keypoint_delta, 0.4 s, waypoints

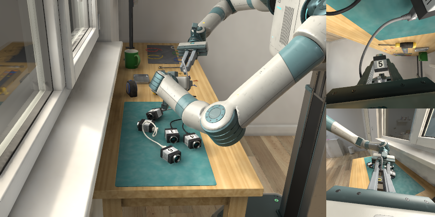R 104 433 1340, -27 32 -91, -93 17 34, 14. L 103 501 1335, 38 32 87, -93 17 34, 44. Base. Camera 611, 1 42 91, 100 -3 0

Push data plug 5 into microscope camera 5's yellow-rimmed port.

R502508502484503505511497495 L499500500512500495492500503 B500500500
